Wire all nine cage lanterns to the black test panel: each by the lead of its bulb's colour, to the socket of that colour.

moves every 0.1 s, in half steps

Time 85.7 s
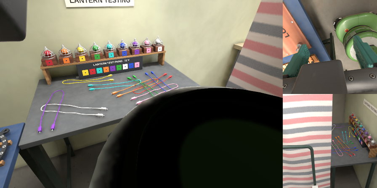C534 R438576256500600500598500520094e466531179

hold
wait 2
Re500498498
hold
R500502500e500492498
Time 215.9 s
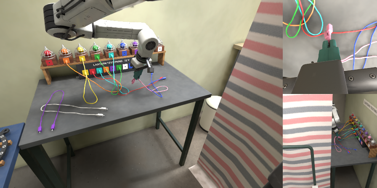C534 R494596434477593530579500561003e431521394

hold
hold
hold
hold
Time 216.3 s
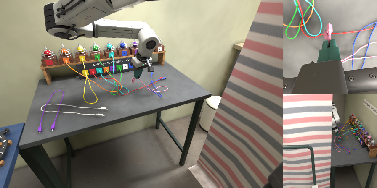C534 R495596435477593530579500561003e431521394

hold
R498500500
hold
hold
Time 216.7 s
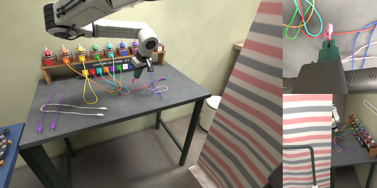C534 R494596435477593530579500561003e431521394

hold
R490502491498490500500
R478504481498478500500
R468508470500464500500
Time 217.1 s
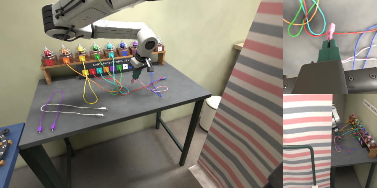C534 R492596433475593527574500567003e430522392

R461512462500450500500
R461514462500442500500e498536456
R463514463500440502500e501536459
R467514464500440502500e504538458
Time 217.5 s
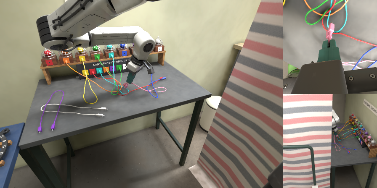C534 R484599425466593516542500591003e429529382

R469514464500440500500e507540452
R471518465500440500500e509540451
R473520465500440500500e511540451
R475524466500440500500e514538450
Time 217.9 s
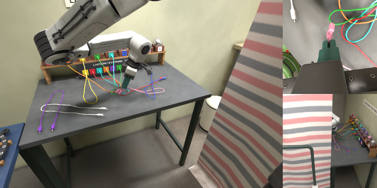C534 R477603417463593500498500600003e431538371

R475528466498440500500
R480536469498442500500
R487544475500446500500
R501548488500460502500
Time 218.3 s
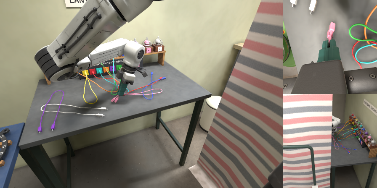C534 R473611411467593483456500590003e436547360

R514548503500476502500
R518540510500490500500e520522513
R514526509502496498519
R507512506
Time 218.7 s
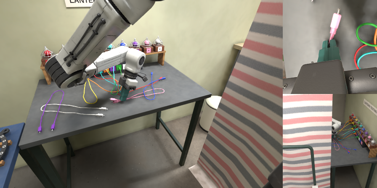C534 R476619412468593480446500584003e441552362

hold
hold
hold
hold
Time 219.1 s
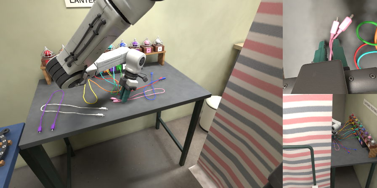C534 R476620412469593480446500584021e441553362

hold
hold
hold
hold
R502486502500510500500
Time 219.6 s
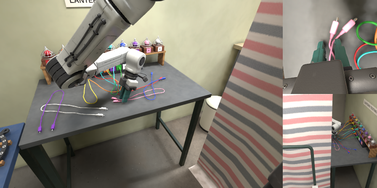C534 R476620412469593480446500584022e441553362

R505472507500520500500
R512460517500532500500
R521452525500542500500
R529452535500552502500e486468562
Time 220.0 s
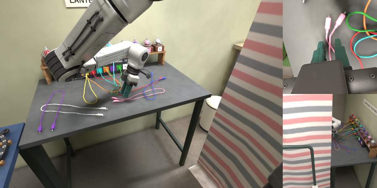C534 R479612416465593488466500594022e438548367

R535458543500560502500e489464573
R539468546498564500500e494462572
R539474546498564500500e497464567
R541482546500564500500e500464564
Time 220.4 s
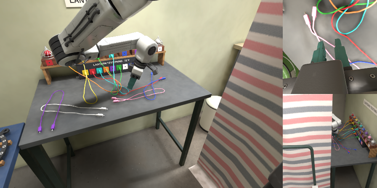C534 R487604425462593504511500599022e436541382

R543486547500564500500e501464560
R541490544500564500500e502462556
R541494544500564498500e501460549
R542496542500564498500e502460546
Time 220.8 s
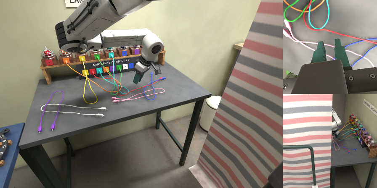C534 R496602435469593521556500583022e437533395

R540498540500566500500e503460542
R542500540500566500500e503460540
R542500540500564500500e504460538
R542502540500564498500e504458536
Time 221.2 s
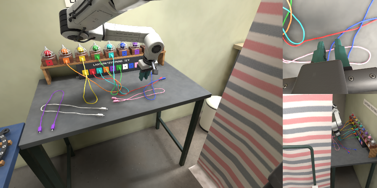C534 R505602444482593533588501547022e438524404

R541502538500564498500e507456534
R543502538500564500500e508458535
R543504538500566500500e512458536
R545506537500566500500e516456538
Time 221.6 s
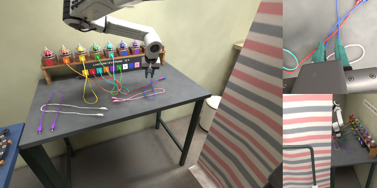C534 R514603452499593537600501500022e440515412

R545504537500564498500e521452542
R547504537500564498500
R547506537500564500500
R548508540500566500500
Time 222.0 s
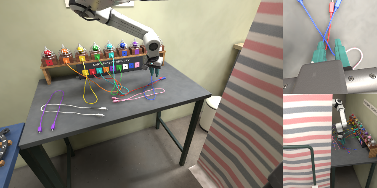C534 R524605460517593533589500454022e447505422

R548512540498564500500
R546512539500560500500
R544514539500554500500e541508528
R541516536500546498500e526532512
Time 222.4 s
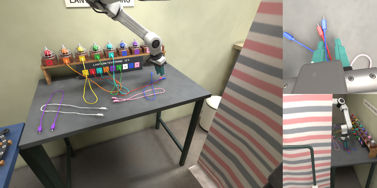C534 R534607469529593522561500421022e457501431

R536516531500538498500
R530516523502528500500
R521516517500516500500
R510510509500508500500
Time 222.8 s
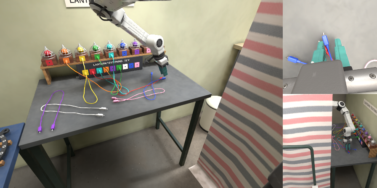C534 R540611474534593516543500410022e462509432

R503502503
hold
hold
R506506501500492500500
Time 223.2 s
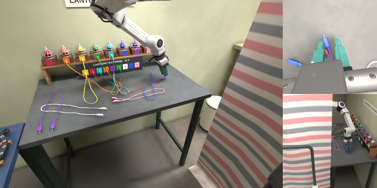C534 R541612475534593516542500409022e462509432

R514514503500486500500
R518520504500480500500
R515522506500478500500
R510522502500486500500e511524498
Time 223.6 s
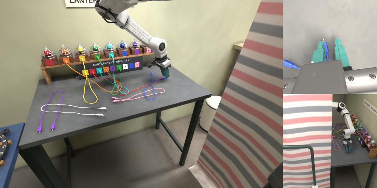C534 R544615476531593520553500415022e467511434

R506520499500494500500e502530492
R508512494
R513504489
R518502484
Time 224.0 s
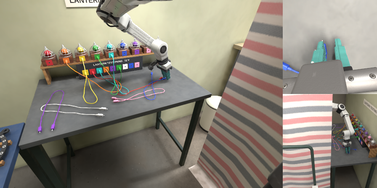C534 R545618475531593521556500417022e467514434

R519502482
R519504482
R516502483
R511492486
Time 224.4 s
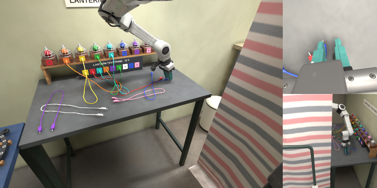C534 R548618472531593521556501417022e469514434

R502480492
R481468504e478470497
R463466508
R470478505
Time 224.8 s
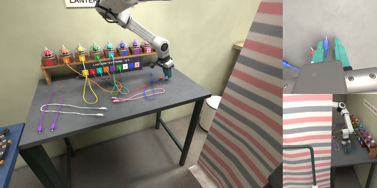C534 R545612472531593521556500417022e465509434

hold
hold
hold
R499508504500508502500
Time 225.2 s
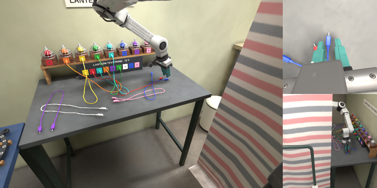C534 R544612472531593520555500417022e464509433

R499520506497518503500
R499528506496524507500
R499530506496526507500
R500528502497520505500
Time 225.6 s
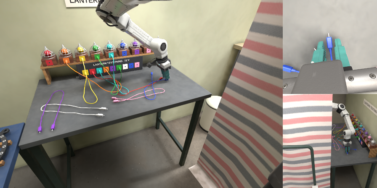C534 R543618474529595513540500408022e467514433

R500524502
R500514500
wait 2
R500498500500500500478
hold
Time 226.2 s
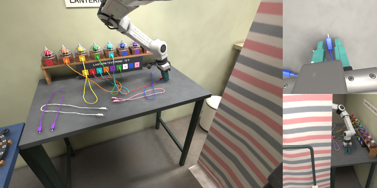C534 R543620474529595512538500408022e468517433

hold
R500500500
hold
hold
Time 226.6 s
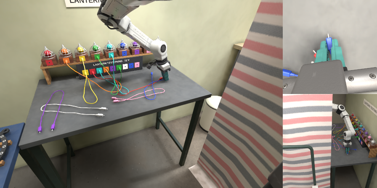C534 R543620474529595512538500408011e468517433

hold
hold
R498484502e499480506
R491464504502498500500e490466506
R481444510502484500500e477456501
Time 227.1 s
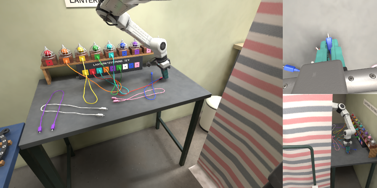C534 R542615474529595513540501408011e467513434

R470436514500468498500e468446497
R454436520501454496500e464438494
R440444527503444495500e460442487
R431458531503438495500e463456483
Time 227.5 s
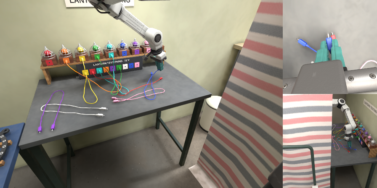C534 R531603479525594525570500428011e459501432

R427472531503436497500
R427484531505436497500
R427490531507434497500
R425496530504434499500e481504485
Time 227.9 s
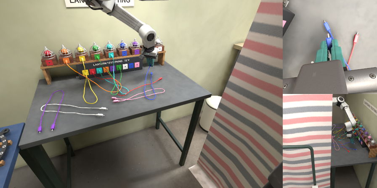C534 R516599486512592537595500469011e452497428

R425498532504436499500e486506489
R421502533506436499500e488512489
R419506533506436499500e490518490
R422514536506442501500e495522493
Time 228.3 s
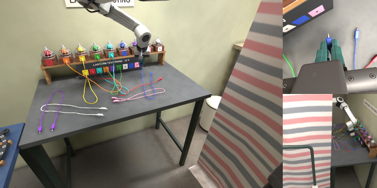C534 R498600493494591542599500515011e450500425

R428522535506450501500e504526499
R441532532504464501500
R457540527502478500500
R473536518502488502500
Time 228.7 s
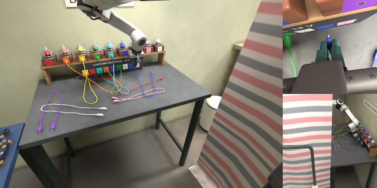C534 R487608500483590541592500538011e451506425

R486528509
R495516503500500500500
hold
hold
R500498498
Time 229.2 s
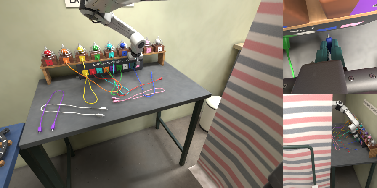C534 R486611500483589541592500539011e452510425

R500498500
R497498503
R496498509
R498498510
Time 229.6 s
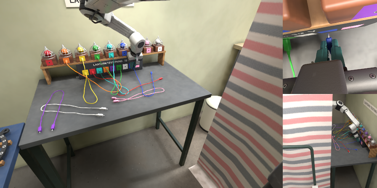C534 R485611502483589541592500539011e452510425

R498498510
R496500509
R496500509
R495498513
